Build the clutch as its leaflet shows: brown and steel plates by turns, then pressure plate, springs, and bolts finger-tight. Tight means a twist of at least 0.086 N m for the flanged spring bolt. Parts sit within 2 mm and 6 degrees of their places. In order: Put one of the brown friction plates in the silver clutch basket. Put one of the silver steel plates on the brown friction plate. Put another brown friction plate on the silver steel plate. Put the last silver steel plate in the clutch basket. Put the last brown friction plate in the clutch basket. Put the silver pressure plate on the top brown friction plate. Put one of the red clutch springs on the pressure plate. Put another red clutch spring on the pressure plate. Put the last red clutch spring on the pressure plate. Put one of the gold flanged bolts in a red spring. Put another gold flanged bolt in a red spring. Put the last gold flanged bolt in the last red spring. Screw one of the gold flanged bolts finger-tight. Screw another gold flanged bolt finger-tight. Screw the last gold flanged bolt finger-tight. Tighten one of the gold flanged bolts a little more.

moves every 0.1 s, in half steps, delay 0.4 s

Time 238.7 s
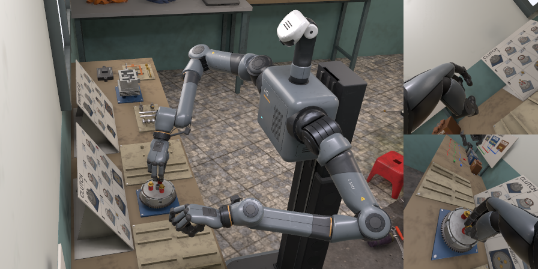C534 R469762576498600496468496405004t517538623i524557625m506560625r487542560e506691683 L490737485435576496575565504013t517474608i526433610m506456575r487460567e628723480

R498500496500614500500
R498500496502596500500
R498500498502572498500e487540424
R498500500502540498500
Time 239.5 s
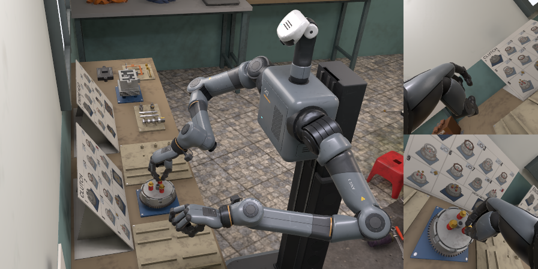C534 R469762575495600500401495512004t517538623i524556625m506559625r486543557e506719663 L490737485435576496576565504013t517474608i526433610m506456575r487460567e628723480

R500500500500496498500t501506498i500497499m500496498
R500498500500488500500t500499500i500501500m500501500
R500498500500474500500t500499500
R500498500498440500500t500498500i500502500m500502500
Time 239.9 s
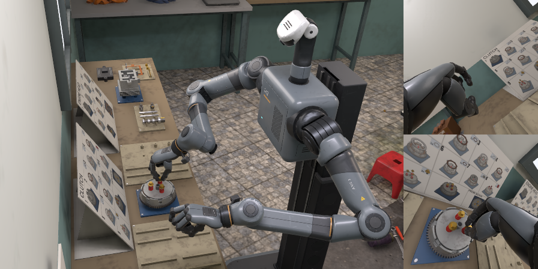C534 R469762575494600501402494518004t517538623i524556625m506559625r486543557e505720661 L490736485435576496575565504013t517474608i526433610m506456575r487460567e628723480

R502498502498408500500t500498500i500503500m500503500e514442588
R504498504498394500500t500495500i501506500m500505500r500500501
R504498504498392500500t500492500i501507500m500505500r500499505
R502498504498398500500t500494500m500502499e506424547
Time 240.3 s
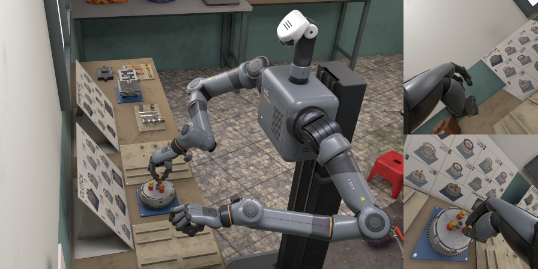C534 R469762575495600500400495502007t517536624i524557625m506561626r486543557e505718664 L490737485435576496575565504013t517474608i526433610m506456575r487460567e628723480

R500498504498406500500t500497500r500499505
R498498502498418500500r500499505
R496498502498430500500r500499504
R496498504498436500500r500499503
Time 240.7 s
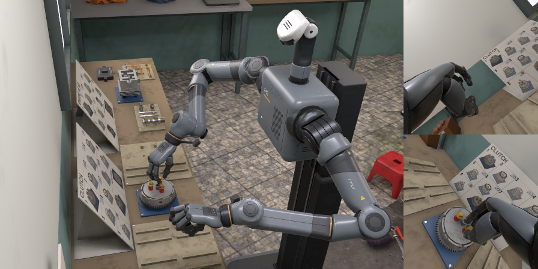C534 R470762575497600498428496431019t517529624i525564625m506566625r487542560e508705681 L490736485435576496575565504013t517474608i526433610m506456575r487460567e628723480

R496498504498436500500
R498500502500432500500e481508470
R498498498500428500500e485550466
R500498500500422498500
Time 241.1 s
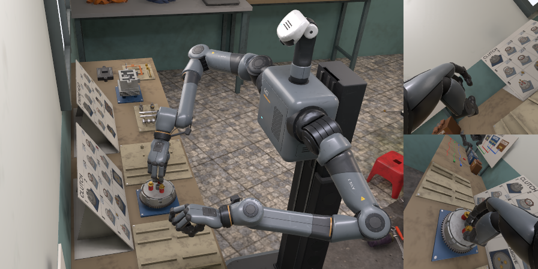C534 R469762576498600496480496402022t517528624i525566625m506565624r487541565e505689682 L490737485435576496575565504013t517474608i526433610m506456575r487460567e628723480

R498500502500410498500
R498500498500396498500t500502500i500499500
R498498496500392498500t501507498i500496499m500497499
R498500496502396500500t500504500i500496500m500497500
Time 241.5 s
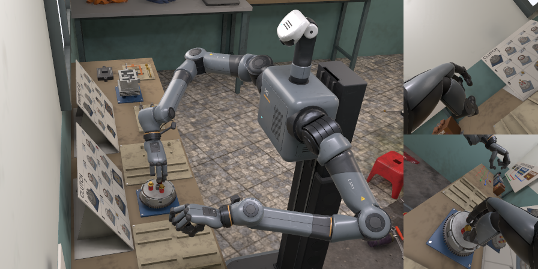C534 R469762576500600495531495405022t517528624i525566625m506565624r487540566e502690676 L490736485435576496575565504013t517474608i526433610m506456575r487460567e628723480

R498500498502414500500t500504500i500495500m500496500
R500500500502438500500i500496501m500496501e490494435
R502502500502468500500t500503500i500495500m500496500
R500502502502492500500t500504500i499494500m500495500
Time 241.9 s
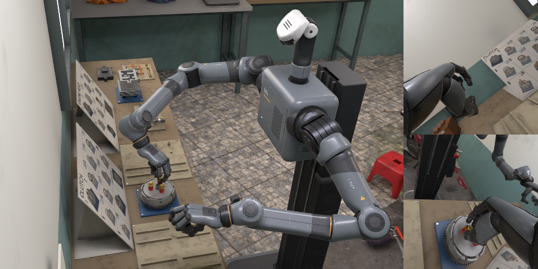C534 R468762576504600497588494453016t517532623i525563624m506564624r487540566e495697658 L490737485435576496576565504013t517474608i526433610m506456575r487460567e628723480

Rt500499500i499493499m500495500
R500500500500504500500t500501499i500497499m500499499
Rt501506498i500497498m500497498r500500499
R498502500500508500500i500497498r500500498
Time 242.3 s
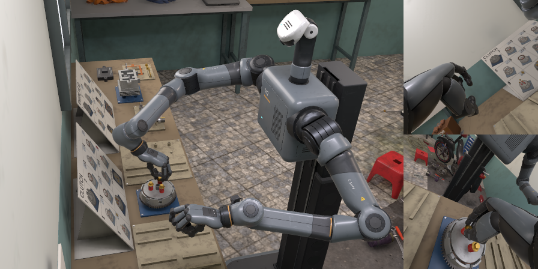C534 R469762576505600499599495490009t517534624i524558625m506559625r487540566e493697643 L490737485435576496575565504013t517474608i526433610m506456575r487460567e628723480

R500500500500526500500t501508498i500496498m500496498r500500497
R502500502500548500500t501508498i500495499m500495498
R502500502500576500500t501509498r500501498e513498578
R504500502500596500500i500494498m500494497r500501498
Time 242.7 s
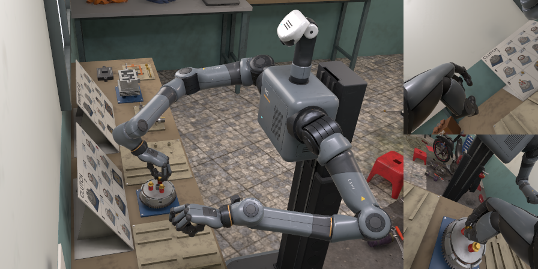C534 R469762576505600499599495488007t517534623i524556625m506559625r487540566e493697644 L490736485435576496575565504013t517474608i526433610m506456575r487460567e628723480

R504500502500602498500t501510497r500501498
R504502500500602498500t501512496i499493498m500493497r500500498e535482594
R504502500500596500500
R504502500500590500500t502514495i499492497m500492496r500500498
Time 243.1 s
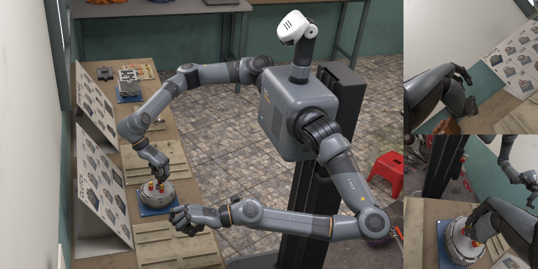C534 R469762576504600498583496445005t517536623i524556625m506559625r487541563e494697654 L490737485435576496576565504013t517474608i526433610m506456575r487460567e628723480

R502502500498580500500
R504502500498572498500t502516495i499491497m500490496
R504502498500570498500e524526526
R504502496500572500500t503517494i499490496m500489495r500501499
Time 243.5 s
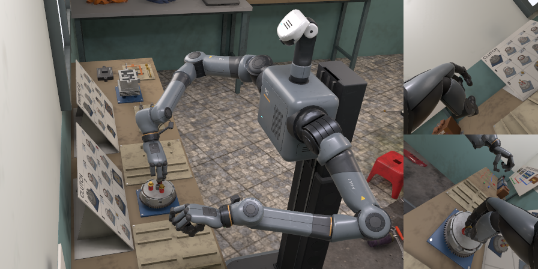C534 R469762576501600496523496403004t516536623i524555625m506559625r487541560e501693674 L490736485435576496575565504013t517474608i526433610m506456575r487460567e628723480

R506502497500578500500t503519493i499490496r500501498
R504502496500586500500
R502502496500596500500
R502502496500602500500e497576445
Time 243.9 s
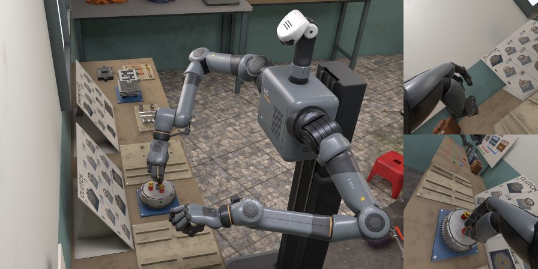C534 R469762576499600496474496403004t516536623i524555625m506559625r487541559e507693683 L490737485435576496576565504013t517474608i526433610m506456575r487460567e628723480

R500502496500604498500
R498502496502598498500
R498502498502582500500
R500502498502558500500e494530437
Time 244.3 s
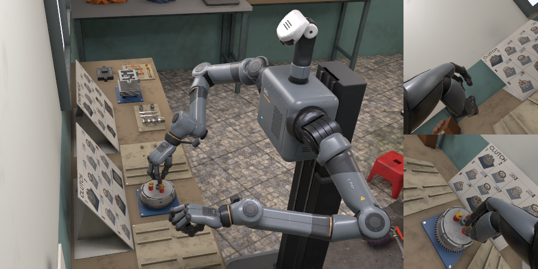C534 R469762575496600497421495439004t516537623i524555625m506559625r486542557e511709681 L490736485435576496576565504013t517474608i526433610m506456575r487460567e628723480

R500502498502528498500
hold
hold
R500502500500500500500
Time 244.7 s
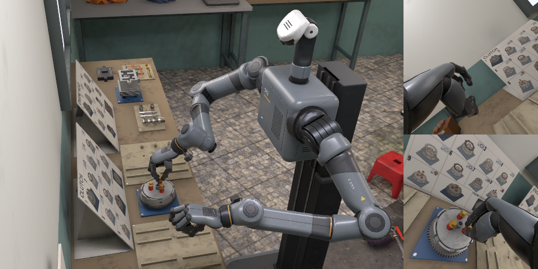C534 R469762575494600500401494511004t516537623i524555625m506559625r486542557e509722664 L490737485435576496576565504013t517474608i526433610m506456575r487460567e628723480

hold
hold
R500500500t502512496i499493498m500493497
R500500500500496500500t500502500i500499500m500499500
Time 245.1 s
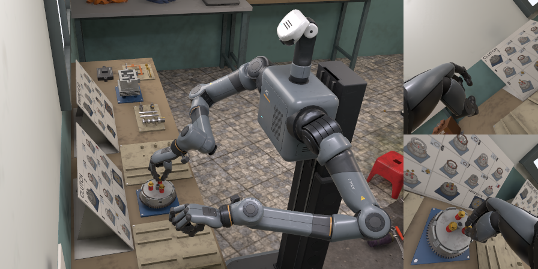C534 R469762575495600501402495518004t516537623i524555625m506559625r486542557e508724660 L490736485435576496576565504013t517474608i526433610m506456575r487460567e628723480

R500498500500488500500t500499500i500501500m500501500
R500498500500474500500t500499500i500502500m500502500
R502498500500442500500t500498500i500502500m500502500
R502498502498410500500t500498500i500503500m500503500e510444587
R503498506498396500500t500493499i501509499m500506499r500499503
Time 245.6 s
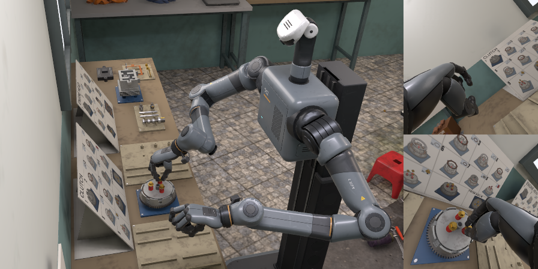C534 R469762575494600501402494517005t516536623i524555625m506559625r486542557e508724661 L490736485435576496575565504013t517474608i526433610m506456575r487460567e628723480

R503498506498394500500t501494500m500505499r500499505
R502498502498398500500m500502499r500498506
R500498502498402500500i500502500r500499505
R498498502498414500500r500499504
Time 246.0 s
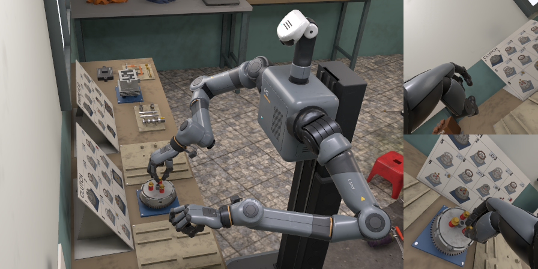C534 R469762575495600499403495475010t516534624i524558625m506562626r486542557e509717672 L490737485435576496575565504013t517474608i526433610m506456575r487460567e628723480

R496496504498426500500r500500503
R496498504498430500500
R496498504498430500500
R496498500500426500500e476510462
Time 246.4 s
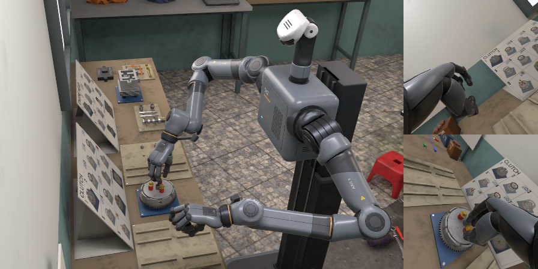C534 R470762576497600497449496414021t517528624i525566624m506566624r487540564e509701684 L490736485435576496575565504013t517474608i526433610m506456575r487460567e628723480

R498498498500422498500
R500498500500412498500
R498496500500400498500t500502500i500499500m500499500
R496498498500394498500t500503499
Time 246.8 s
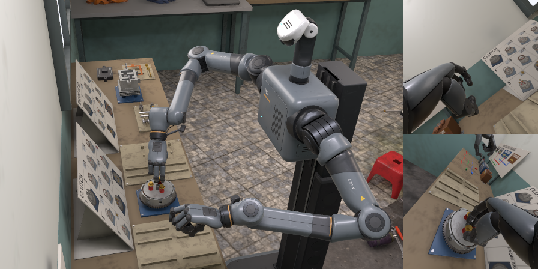C534 R469762576499600495501495400022t517528624i525566624m506566624r487540566e504690680 L490736485435576496575565504013t517474608i526433610m506456575r487460567e628723480

R498500496500394500500t501508498i500497499m500497499r500500498
R500502496502406500500t500503500i500497500m500497500r500500501
R500502498502426500500t500502501i500497501m500496501r500500501e485492420
R500500500502456500500t499501501i500497501m500496501r500500501
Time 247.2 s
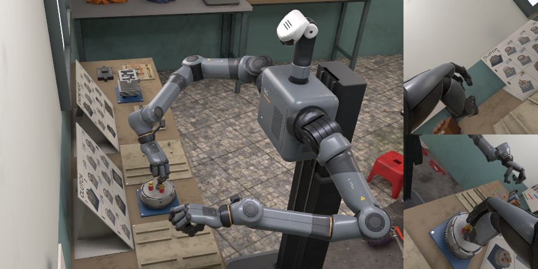C534 R469762577502600495555495416022t517528624i525566624m506566624r487540566e498696667 L490736485435576496575565504013t517474608i526433610m506456575r487460567e628723480

Rt500503500i500495500m500495500
R500500502502500500500t500505500i499494500m500494500
Rt500499500i499494500m500499500
R500500500500502500500t500499500i499494500
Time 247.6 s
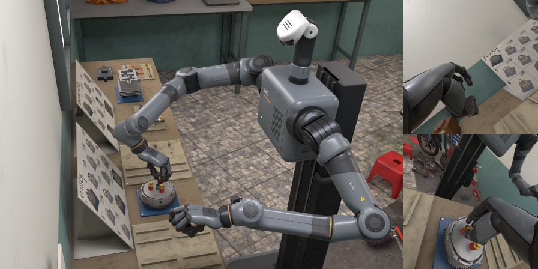C534 R469762576505600498598495480013t517533623i525563625m506562625r487540567e493698646 L490737485435576496576565504013t517474608i526433610m506456575r487460567e628723480

R500502500500504500500t501507498i500496498m500495497r500500499
R500502500500518500500t501508498r500500498
R500502502500538500500t501509498i500497498m500494498r500500497
R502500502500566500500t501509498m500494498r500500497
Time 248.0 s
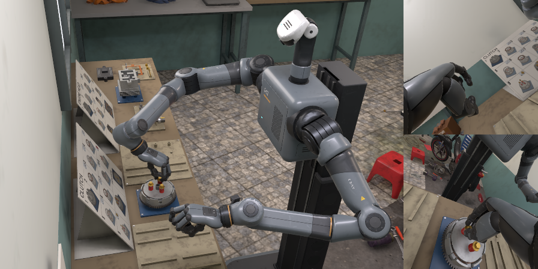C534 R469762576505600499599495486007t517535624i524558625m506559626r487540567e493697644 L490736485435576496575565504013t517474608i526433610m506456575r487460567e628723480

R502500502500590498500t501509497i500495498r500500497
R504502502500600498500t501510497m500493497r500500497e529490601
R504502502500602500500t501511496i500494498r500501498
R504502500500598500500t501512496m500492496r500501498
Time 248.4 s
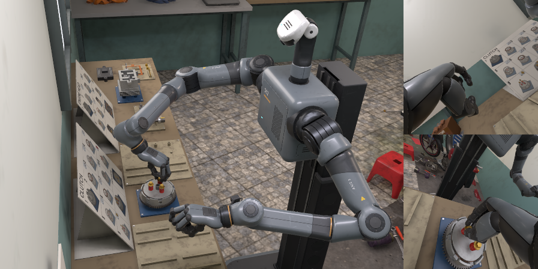C534 R469762576505600498596495471006t517535624i524556625m506558625r487540565e493698649 L490737485435576496575565504013t517474608i526433610m506456575r487460567e628723480

R504502500500590498500t501513496i499493498m500491496
R504502500498584498500t501514495
R504502500498576498500
R506502501500572498500t502516495i499492497m500490496r500501499e527518533
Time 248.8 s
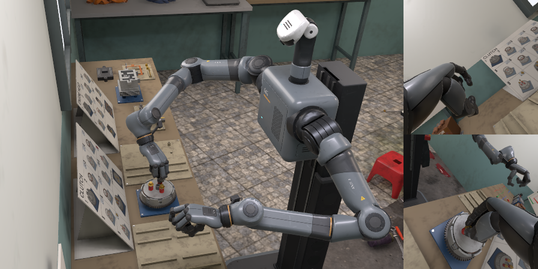C534 R469762576502600496553496415005t517536623i524556624m506558625r487541561e499696669 L490736485435576496575565504013t517474608i526433610m506456575r487460567e628723480

R506502499500574498500
R506502497500580500500t502517494i499491496m500489495r500501498
R506502497500586500500t502518493i499490496m500488494
R504502496500594500500t502519492r500500498
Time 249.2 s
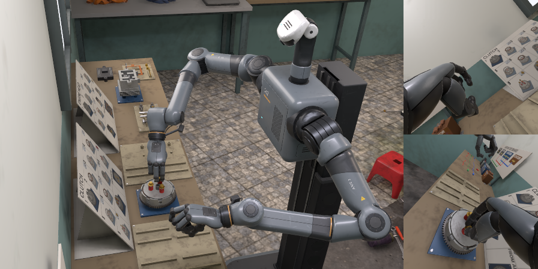C534 R469762576499600495491495401004t517537623i524556625m506558625r487541560e505692681 L490736485435576496575565504013t517474608i526433610m506456575r487460567e628723480

R503502494500600498500t503520492i499488495m500487494
R500502496500604498500e491572427
R500502496500600500500
R498502496502584500500
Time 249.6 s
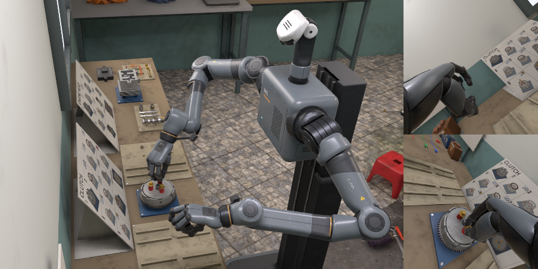C534 R469762576496600496436495423004t517537623i524556625m506558625r486543558e511705683 L490737485435576496576565504013t517474608i526433610m506456575r487460567e628723480

R498502496500562498500
R500502498500534498500
hold
hold
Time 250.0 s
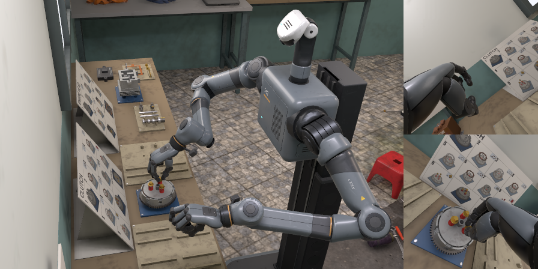C534 R469762575494600499401494489004t517537623i524556625m506558625r486542557e510721669 L490736485435576496576565504013t517474608i526433610m506456575r487460567e628723480

R500502498500500500500t502519493i499489496m500488495
R500500498t501509497i500495498m500494498
R500500498500496500500t500499500i500501500m500501500
R500498498498488500500e497488516
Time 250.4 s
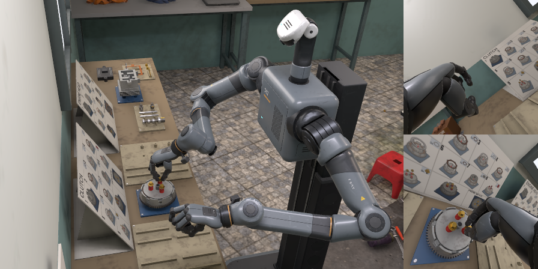C534 R469762575495600501402495518004t517537623i524556625m506558625r486542557e509726660 L490736485435576496576565504013t517474608i526433610m506456575r487460567e628723480

R502496500498474500500t500499500i500502500m500502500
R502498500500440500500t500498500i500502500m500502500
R502498502500410500500t500497500i500503500m500503499
R504498504498396500500t500493500i501507500m500506499r500499504e511430591
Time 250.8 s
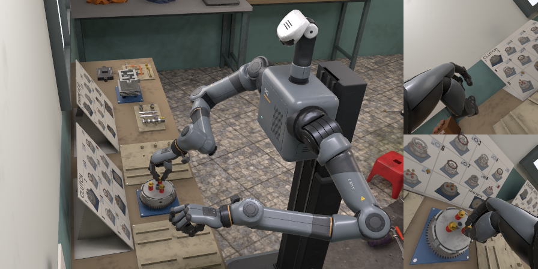C534 R469762575494600501402494517005t517536623i524556625m506558625r486542557e509726660 L490736485435576496575565504013t517474608i526433610m506456575r487460567e628723480

R503498506498392500500t500495500m500505499r500498506
R501500506498396500500r500498507
R500498502498402500500t500499500i500502500r500499505
R498498502498412500500r500500503
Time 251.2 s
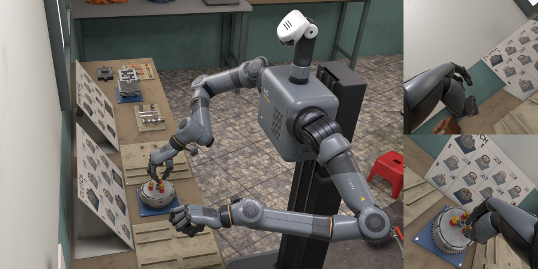C534 R469762575495600499406495466012t517533624i525560625m506562625r486542557e510719672 L490737485435576496575565504013t517474608i526433610m506456575r487460567e628723480

R496498504498422500500r500500502
R493498505498428500500m500499500
R494498503500428500500
R498498500500426498500e478518462
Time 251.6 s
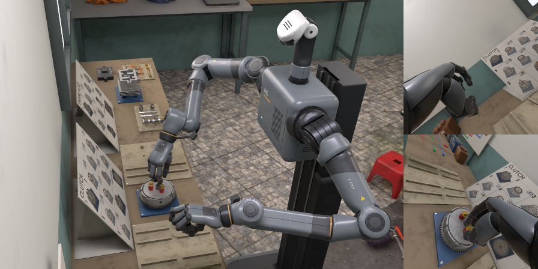C534 R470762576497600496457496410021t517529623i525565625m506566624r487540565e510702684 L490736485435576496575565504013t517474608i526433610m506456575r487460567e628723480

R498498498500422498500
R498498500500410498500
R498498500500398500500t500502500i500498500m500498500
R498498498500392500500t500505499m500498499
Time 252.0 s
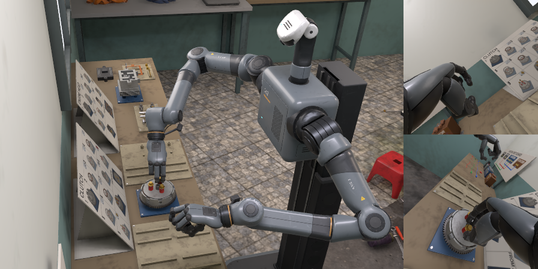C534 R469762576499600496511496401021t517528624i525565625m506565624r487540566e504691680 L490736485435576496575565504013t517474608i526433610m506456575r487460567e628723480

R496498496500394498500t500502500m500498500
R498500498502410498500t500504500i500495500m500496500
R500502498502432500500e487492426
R500502500502462500500t500504500i500495500m500496500
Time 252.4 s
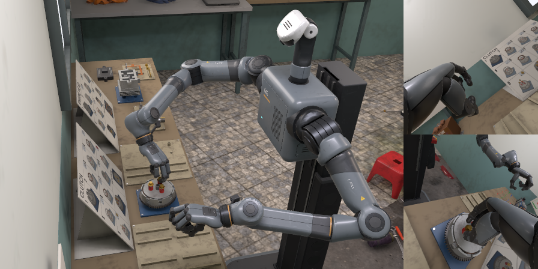C534 R469762577502600496565495425020t517529624i525565625m506565624r487540566e498698666 L490736485435576496576565504013t517474608i526433610m506456575r487460567e628723480

Rt500504500i500495500m500496500
R502500502502500500500t500504500i500499500m500501500
Rt500504499i500498499m500498499
R500502502500504500500t502511496i500494497m500494497r500500498
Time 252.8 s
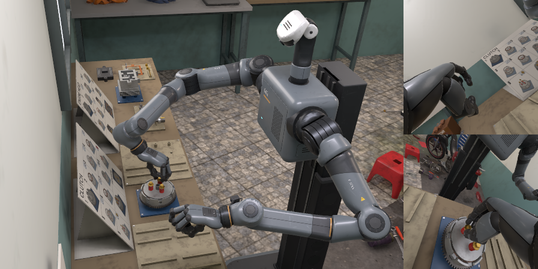C534 R468762576505600498598495481011t517533623i525560625m506561624r487540566e493699646 L490737485435576496576565504013t517474608i526433610m506456575r487460567e628723480

R500502500500506500500t503518493i499491497m500490496r500500497
R502500500500522500500t503518493i499491497
R502500502500542500500t502518493m500489495r500500497
R502502502500570500500r500500497
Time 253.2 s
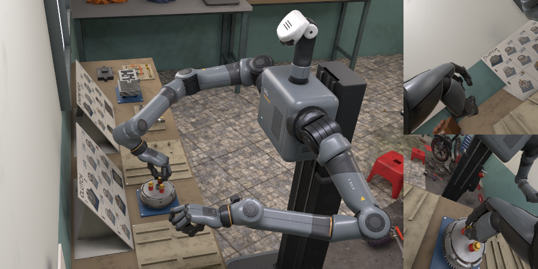C534 R468762576505600499599495486007t516536624i524558624m506560625r487540566e493698644 L490737485435576496576565504013t517474608i526433610m506456575r487460567e628723480

R504502502500592500500e523498597
R506500501500602500500r500500497
R506500501500602500500
R504500500500596498500e535476582
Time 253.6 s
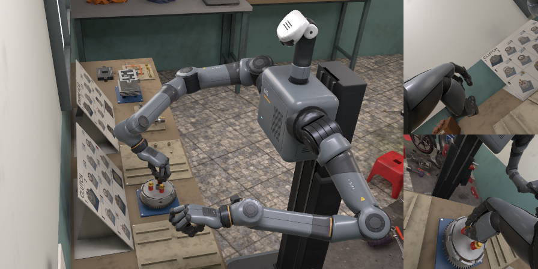C534 R469762576505600498592495462005t517537623i524556624m506560625r487540562e494699649 L490737485435576496576565504013t517474608i526433610m506456575r487460567e628723480

R504500500500590498500i499491496r500501498
R504500500500582500500
R504500498498576500500e528506539
R504500498498574500500r500501499
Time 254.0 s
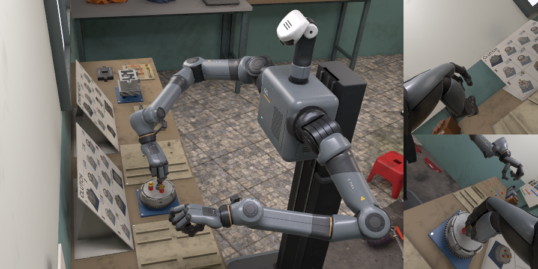C534 R469763576502600496549496413004t516537623i524556624m506559625r487540559e500698670 L490736485435576496576565504013t517474608i526433610m506456575r487460567e628723480

R506500497500576498500
R505500494500580498500
R505500494500588500500
R503500494500596500500
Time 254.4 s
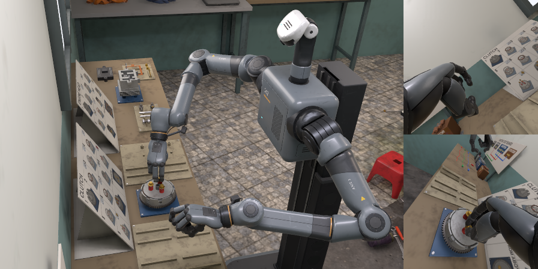C534 R469763576499600496480495402004t516538623i524557624m506559625r487541557e506694682 L490737485435576496576565504013t517474608i526433610m506456575r487460567e628723480

R501500494500602500500
R499500494500604500500
R498500496500596500500e488558411
R498500496502580500500
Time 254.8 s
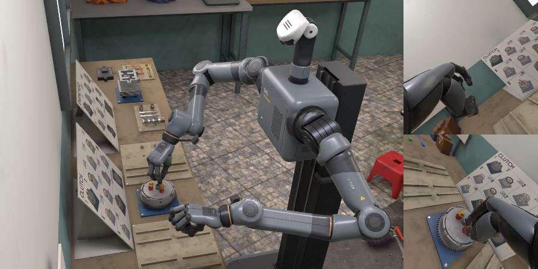C534 R469763576496600497426495433004t516538623i524557624m506560624r487542557e511707683 L490736485435576496576565504013t517474608i526433610m506456575r487460567e628723480

R498500498502554500500
R498500498500526500500
hold
hold
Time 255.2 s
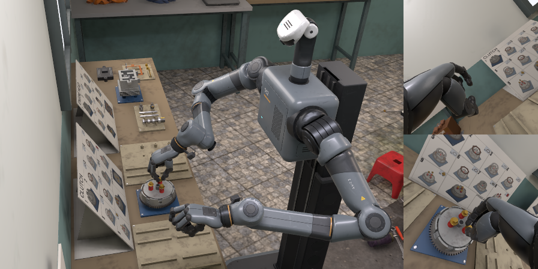C534 R469763575495600500400495501004t516538623i524557624m506559624r487542557e511723668 L490736485435576496576565504013t517474608i526433610m506456575r487460567e628723480

hold
Rt501509497i500495498m500494497
R498498500500496498500t500501500i500499500m500499500
R500496500500488500500t500499500i500501500m500501500
